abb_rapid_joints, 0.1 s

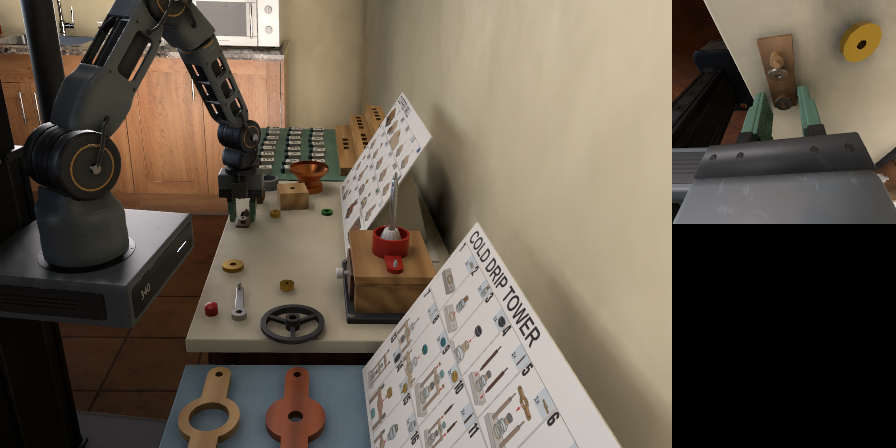R joints -60 31 121 -1 28 -37, 249 330 27, 1 0 -100, 99 14 1, 33. Torso joints 442. Base. Camera 574 -840 547, -9 91 -41, 99 11 3
MoveAbsJ [-60.4,30.9,121.4,-0.9,27.7,-37.0], vmax, fine, tool0;
g_MoveTo 33.5;
Set_torso [442.2];
Set_base [0.0,0.0,0.0];

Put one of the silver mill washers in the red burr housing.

MoveAbsJ [-60.5,31.1,121.4,-0.9,27.3,-36.9], vmax, fine, tool0;
g_MoveTo 0.5;
Set_base [0.1,0.0,0.0];
